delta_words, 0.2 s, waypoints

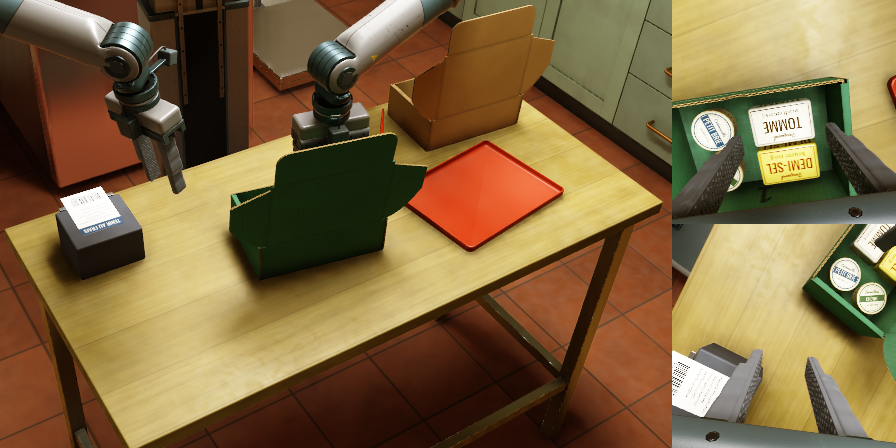R -233 980 1220, 16 98 8, 79 -8 -61, 50. L 45 1059 1307, 0 100 0, 92 0 38, 95. Base. Camera 1148, 4 66 75, 100 -6 0

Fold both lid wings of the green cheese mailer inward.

R right 11 down 2 near 20 tipaway 3 cw 4 open 3 L right 25 up 42 away 4 tipaway 1 cw 9 tipleft 1 close 6 B500500500
